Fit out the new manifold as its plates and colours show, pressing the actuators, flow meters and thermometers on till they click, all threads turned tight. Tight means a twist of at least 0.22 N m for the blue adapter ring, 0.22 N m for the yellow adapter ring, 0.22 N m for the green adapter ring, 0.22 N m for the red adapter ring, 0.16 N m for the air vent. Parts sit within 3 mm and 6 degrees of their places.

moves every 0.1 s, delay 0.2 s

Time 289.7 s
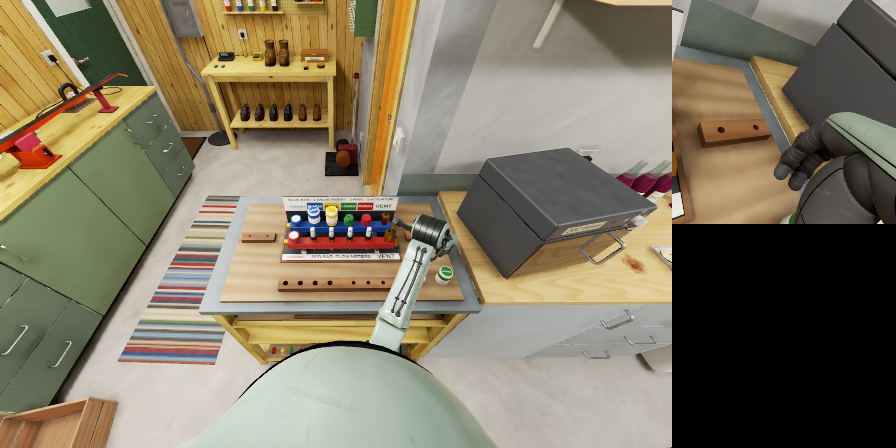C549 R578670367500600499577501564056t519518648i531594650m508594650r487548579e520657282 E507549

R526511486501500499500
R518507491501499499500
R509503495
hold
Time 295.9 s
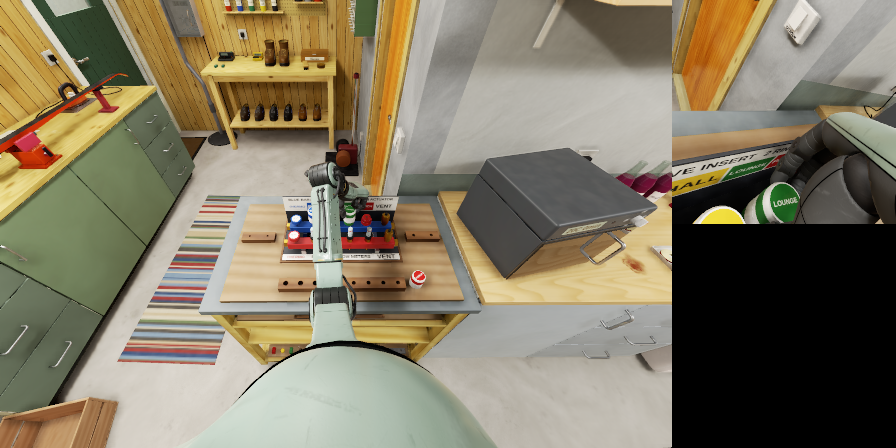C549 R510660412500600500579500562034t519528648i531581650m508582650r487551568e494641313 E507549

R500516500498502500500
R500519500498502500500
hold
R501519500497501500500
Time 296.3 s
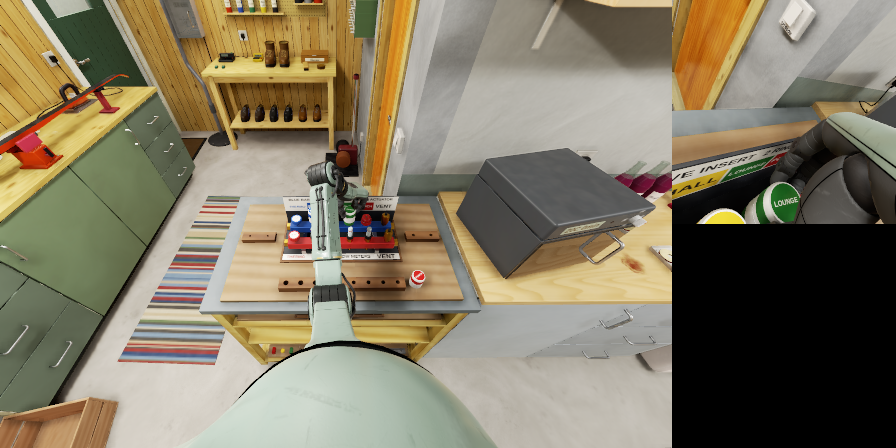C549 R510661413500600500581500559034t518528648i531580650m508581649r487551568e494641315 E507549

hold
hold
R500513499499500500500
R500507499
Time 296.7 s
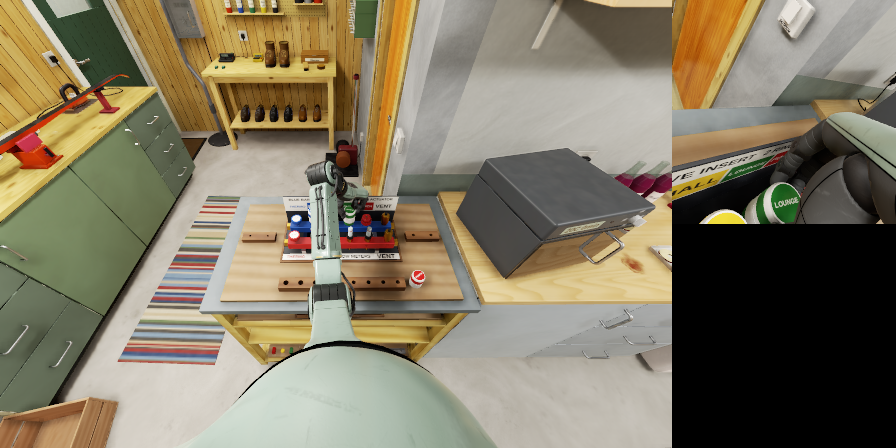C549 R511661414500600499581500558034t518528648i531580650m508581649r487551568e494640316 E507549

R501502499499500500500
R501498499500500500500
R500497499
hold
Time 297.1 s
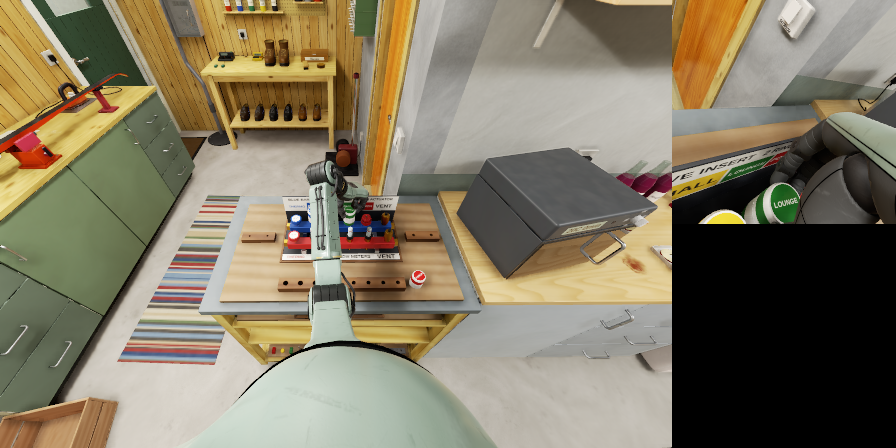C549 R510660412500600499581500558034t518528648i531580650m508581650r487551568e494641314 E507549

hold
R500499500t502523494i498489497m500488496
Rt500501500i500499500m500499500
R500500500t500499500i500501500m500501500
R500500500
